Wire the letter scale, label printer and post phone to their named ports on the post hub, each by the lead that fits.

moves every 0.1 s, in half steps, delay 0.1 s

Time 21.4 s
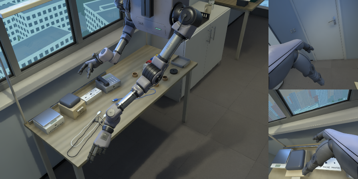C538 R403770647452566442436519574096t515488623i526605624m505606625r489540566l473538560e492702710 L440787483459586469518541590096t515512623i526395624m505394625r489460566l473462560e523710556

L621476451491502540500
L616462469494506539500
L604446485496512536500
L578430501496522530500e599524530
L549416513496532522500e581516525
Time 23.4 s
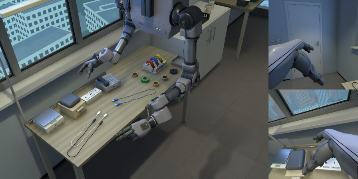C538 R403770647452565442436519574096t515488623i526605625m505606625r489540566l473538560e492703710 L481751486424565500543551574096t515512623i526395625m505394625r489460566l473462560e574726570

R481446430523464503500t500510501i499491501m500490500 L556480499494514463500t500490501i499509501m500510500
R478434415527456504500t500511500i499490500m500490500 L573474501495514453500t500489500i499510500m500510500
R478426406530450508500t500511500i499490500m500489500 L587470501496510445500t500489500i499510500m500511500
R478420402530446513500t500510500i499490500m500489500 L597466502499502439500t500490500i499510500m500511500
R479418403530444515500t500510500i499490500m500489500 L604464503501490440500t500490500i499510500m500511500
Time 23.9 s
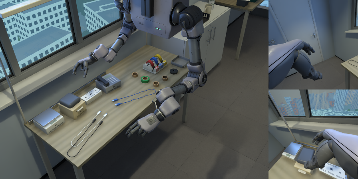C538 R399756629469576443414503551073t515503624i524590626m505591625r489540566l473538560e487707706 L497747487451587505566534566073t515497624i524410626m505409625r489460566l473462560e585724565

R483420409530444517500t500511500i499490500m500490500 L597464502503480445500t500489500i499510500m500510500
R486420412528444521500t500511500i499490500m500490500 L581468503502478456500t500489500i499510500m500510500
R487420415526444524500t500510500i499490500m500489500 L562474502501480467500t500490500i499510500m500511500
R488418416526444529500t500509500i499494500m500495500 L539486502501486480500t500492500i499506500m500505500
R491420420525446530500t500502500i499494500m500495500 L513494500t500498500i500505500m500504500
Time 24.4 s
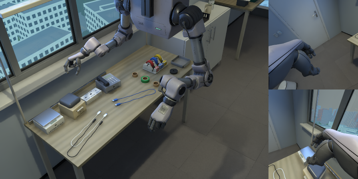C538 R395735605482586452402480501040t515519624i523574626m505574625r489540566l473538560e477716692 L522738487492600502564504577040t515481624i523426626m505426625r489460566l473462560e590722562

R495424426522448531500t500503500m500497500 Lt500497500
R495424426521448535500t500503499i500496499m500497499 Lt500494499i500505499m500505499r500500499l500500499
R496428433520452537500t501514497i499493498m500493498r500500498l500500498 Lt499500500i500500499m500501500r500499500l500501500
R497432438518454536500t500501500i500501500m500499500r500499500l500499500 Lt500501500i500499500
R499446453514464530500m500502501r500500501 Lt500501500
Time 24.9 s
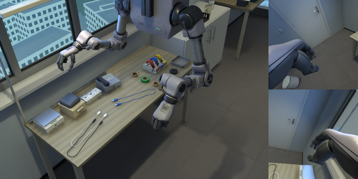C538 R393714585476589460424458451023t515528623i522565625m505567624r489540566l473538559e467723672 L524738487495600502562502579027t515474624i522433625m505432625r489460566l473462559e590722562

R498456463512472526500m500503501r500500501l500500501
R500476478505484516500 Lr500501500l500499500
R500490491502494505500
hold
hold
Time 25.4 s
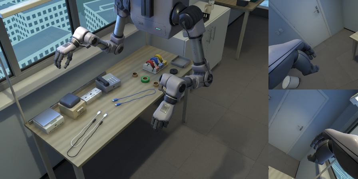C538 R393705576468587462445450433028t515526624i522568626m505568625r489540566l473537560e462724662 L524738487495600502562502578029t515475624i522431626m505431625r489460566l473462560e590722562

R500502500500500500500
B500500497
B499501491
B497501482
B496501475
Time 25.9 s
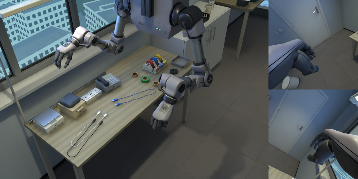C538 R392705578468587462444450434028t515525624i522568626m505568625r489540566l473538560e462724662 L523738487495600502563502578029t515475624i522431626m505431625r489460566l473462560e590722561

B496502467
B495502461
R500500500 B494503454
B493503448
B492504442
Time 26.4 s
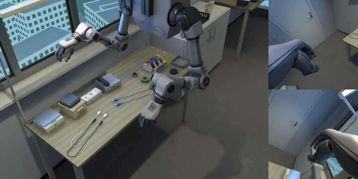C538 R390705597463587467436450441028t515525624i522568626m505568625r489540566l473538560e470724673 L508738491495600503572502569029t515475624i522431626m505431625r489460566l473462560e584722556

B491504436
B491504431
B491504428
B490505424
B489505419
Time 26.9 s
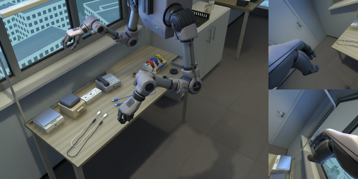C538 R393705634456587476424450458028t515525624i522568626m505568625r489540566l473538560e488723688 L482738502496600504587502550029t515475624i522431626m505431625r489460566l473462560e571722547

B489505417
B489505417
B489506416
B489506414
B489506413
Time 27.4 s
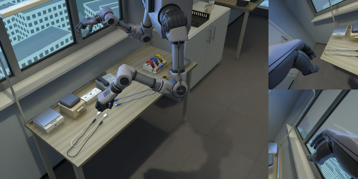C538 R409705677451587490415450483028t515525624i522568626m505568625r489540566l473538560e516723700 L454738525497600505598502522029t515475624i522431626m505431625r489460566l473462560e552722541

B489505415
B489505419
B489505420
B490505423
B490504427
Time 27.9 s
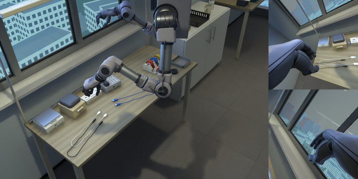C538 R438705715451587506414450510028t515525624i522568626m505568625r489540566l473538560e547723704 L433738556499600505600502490029t515475624i522431626m505431625r489460566l473462560e532722541

B491504430
B491504434
B492504441
B493503446
B494503453
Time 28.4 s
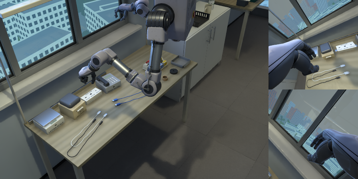C538 R468705738454587518419450532028t515525624i522568626m505568625r489540566l473538560e572723699 L425738585500600505594502466029t515475624i522431626m505431625r489460566l473462560e516722546

B495503460
B495502465
B496501473
B497501481
B499501488
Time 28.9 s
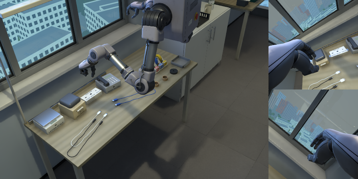C538 R488705747457587525425450543028t515525624i522568626m505568625r489540566l473538560e585724694 L423738602501600505588502453029t515475624i522431626m505431625r489460566l473462560e508722550

hold
L500500500
hold
hold
hold
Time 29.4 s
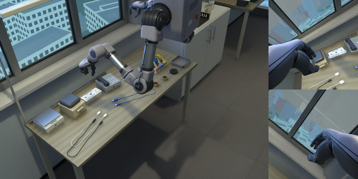C538 R491705748458587526425450545028t515525624i522568626m505568625r489540566l473538560e586724693 L423738604501600505587502451029t515475624i522431626m505431625r489460566l473462560e507722551

hold
R500504500 L500504500
R500512500e500512500 L500512500e500512500
R500522500e499524502 L500522500e500524500
R500530500e499532502 L500530500e498532499
R500536500e500536500 L500536500e498536499
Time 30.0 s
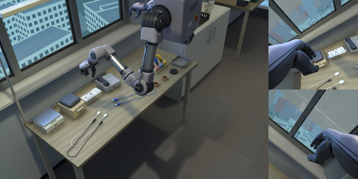C538 R491708748458587526425450545028t515525624i522568626m505568625r489540566l473538560e586726693 L423741604501600506587502451029t515475624i522431626m505431625r489460566l473462560e507725551

R500544500e501542498 L500544500e502542501
R500550500e502544496 L500550500e504544502
R500550500e504542496 L500550500e504544502
R500548500e504542497 L500548500e504542500
R500542500e501542498 L500544500e502542501
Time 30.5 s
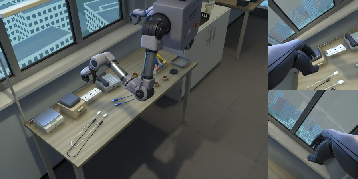C538 R491721748458587526425450545028t515525624i522568626m505568625r489540566l473538560e587737692 L423754604501600505587502451029t515475624i522431626m505431625r489460566l473462560e508735551

R500540500e500540500 L500540500e500540500
R500538500e499542502 L500538500e498542499
R500540500e499542502 L500540500e498542499
R500538500e499542502 L500540500e498542499
R500542500e500542500 L500542500e500542500
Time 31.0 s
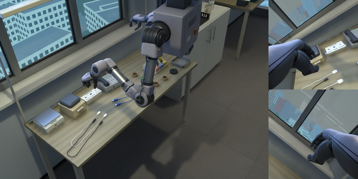C538 R491732748458587526425450545028t515525624i522568626m505568625r489540566l473538560e587748692 L423765604501600506587502451029t515475624i522431626m505431625r489460566l473462560e508746551

R500542500e500542500 L500542500e500542500
R500540500e500540500 L500538500e500540500
R500544500e501542498 L500542500e500542500
R500544500e500542500 L500542500e500544500
R500538500e499542502 L500540500e500542500
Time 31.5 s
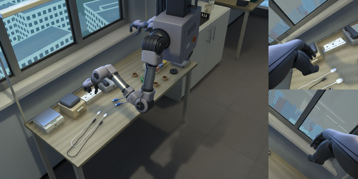C538 R491743748458587526425450545028t515525624i522568626m505568625r489540566l473538560e587759692 L423776604501600506587502451029t515475624i522431626m505431625r489460566l473462560e508758551

R500540500e500542500 L500542500e500542500
R500542500e500542500 L500542500e500542500
R500544500e500542500 L500544500e500542500
R500540500e499540502 L500540500e500540500
R500540500e500542500 L500540500e500542500
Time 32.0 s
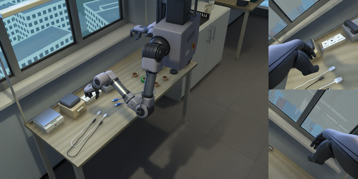C538 R491754748458587526425450545028t515525624i522568626m505568625r489540566l473538560e587770692 L423787604501600506587502451029t515475624i522431626m505431625r489460566l473462560e508769551

R500542500e500542500 L500540500e500542500
R500542500e500542500 L500542500e500542500
R500542500e500542500 L500542500e500542500
R500542500e500542500 L500542500e500542500
R500542500e500542500 L500542500e500542500
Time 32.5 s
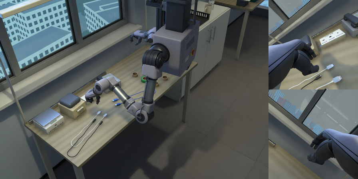C538 R491765748458587526425450545028t515525624i522568626m505568625r489540566l473538560e587781692 L423798604501600506587502451029t515475624i522431626m505431625r489460566l473462560e508780551

R500540500e500542500 L500542500e500542500
R500540500e499542502 L500540500e500542500
R500542500e499542502 L500542500e500544500
R500538500e498542504 L500538500e498542499
R500532500e495540506 L500532500e494540499
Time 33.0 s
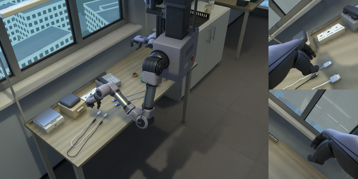C538 R491776748458587526425450545028t515525624i522568626m505568625r489540566l473538560e587792692 L423809604501600506587502451029t515475624i522431626m505431625r489460566l473462560e508791551

R500524500e495534506 L500524500e494534499
R500514500e498520504 L500514500e496520498
L500506500
R500504500
hold
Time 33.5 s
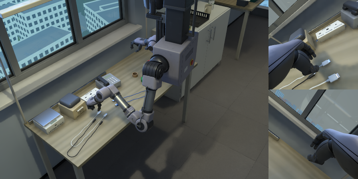C538 R491780748457587526425450544028t515525624i522568626m505568625r489540566l473538560e586799693 L423813604501600506587502451029t515475624i522431626m505431625r489460566l473462560e507798550

hold
hold
L504514506t500498500i500502500m500502500
L509528513t500494499i500504499m500504499r500500499l500500499
L511538519500502500500t500500501i500502500m500501500r500499500l500501500
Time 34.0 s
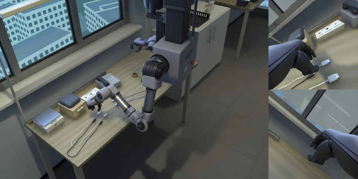C538 R491781748458587526425450545028t515525624i522568626m505568625r489540566l473538560e586799693 L423815605501600506587502451027t515474624i522432625m505432625r489460566l473462560e508798552

L510540516t500497500i500503500m500502500
L507536513t500501500i500499500m500499500
L505530507t500501500
L503526504m500499500r500501500l500499500
L500520500
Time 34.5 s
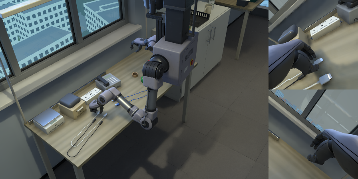C538 R491781748458587526425450545028t515525624i522568626m505568625r489540566l473538560e586799693 L426824609501600505587502450025t515473624i522433625m505433625r489459566l473463560e514801559

L500510500
hold
hold
hold
L500504500
L500508500
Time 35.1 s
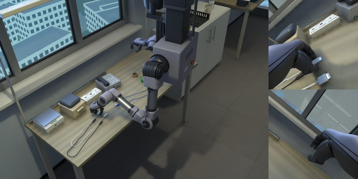C538 R491781748458587526425450545028t515525624i522568626m505568625r489540566l473538560e586799693 L426826609501600505587502450026t515473624i522433625m505433625r489460566l473462560e516801559

L500510500
hold
L503508499t500496500i500502500m500503500
L503506499t500495500i500504500m500504500
Lm500504500
L500504500t500495500i500504500m500504500
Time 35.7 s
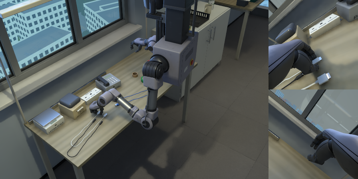C538 R491781748458587526425450545028t515525624i522568626m505568625r489540566l473538560e586799693 L426826608501600505587502450023t515473624i522435625m505435625r489460566l473462560e515801559

Lt500495500i500504500m500505500
Lt500494500i500504500m500505500
Lt500493499i500504500m500505500
L500504500t500494499i500504500m500505500
Lt500496499i500501500m500501500
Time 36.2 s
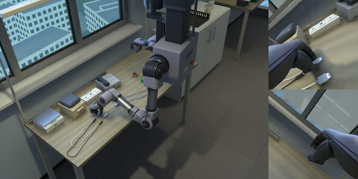C538 R491781748458587526425450545028t515525624i522568626m505568625r489540566l473538560e586799693 L426826608501600505587502450015t515471625i522440625m505442626r489460566l473462560e515801559

Lt500489497i500503499m500503498r500499499l500500499
Lt501481494i500506497m500506496r500500497l500500497
Lt502478493i499508497m500509496
Lm500509496r500500497l500500498
Li499509497r500500497l500500498
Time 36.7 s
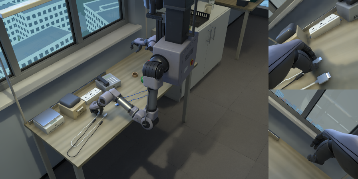C538 R491781748458587526425450545028t515525624i522568626m505568625r489540566l473538560e586799693 L426826608501600505587502450012t515469625i521441625m505442625r489460564l473462557e516801559

Lr500500497l500500498
Lr500500497l500500498
hold
L498494499500498500500r500499497l500499498
L496482496498496499500
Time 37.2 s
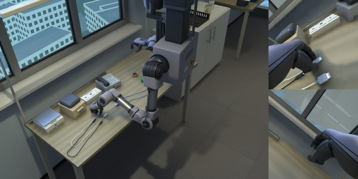C538 R491781748458587526425450545028t515525624i522568626m505568625r489540566l473538560e586799693 L426826608501600505587502450012t515468625i521441625m505442625r489460559l473462554e516801559

L485470481497488496500
L466464461497476492500r500499499l500499498
L447462436496460489500
L429464413495442488500
L419470399494430490500r500499499l500499499
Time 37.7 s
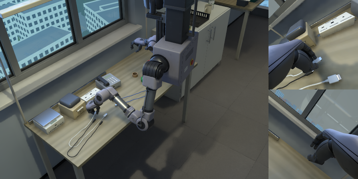C538 R491781748458587526425450544028t515525624i522568626m505568625r489540566l473538560e586799693 L420819601506600504594496466012t515468625i522441625m505442625r488458556l472460552e506798553

L419478394492426494500
L419486394494424499500
L420496393494420504500
L423502399494424508500
L431508410494430513500
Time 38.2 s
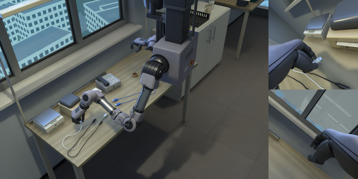C538 R491781748457587526425450545028t515525624i522568626m505568625r489540566l473538560e586799693 L398814573507600505594491533012t515468625i522441625m505442625r488457556l472460551e487789542

L444512425495440515500
L458512441496452513500
L474508462496470509500
L489506486497488505500
L498504499
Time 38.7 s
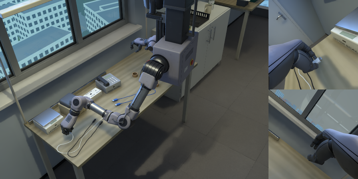C538 R491781748458587526425450545028t515525624i522568626m505568625r489540566l473538560e586799693 L384816554495600502567501574012t515468625i522441625m505442625r488457556l472460551e479786545

hold
L500500500498500499500
L500500500
hold
Lm500510495
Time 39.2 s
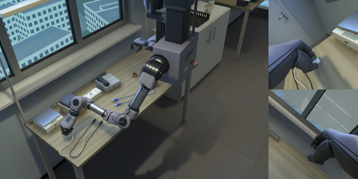C538 R491781748458587526425450545028t515525624i522568626m505568625r489540566l473538560e586799693 L383816554495600501566503575012t515468625i522441625m505442625r488457556l472460551e479786546

L486504511t503470488i499515494m500515492
L465508525t504467485i499516493m500516491
L446510540t504466485i499517493m500517491
L437510549501500503500
L440508548
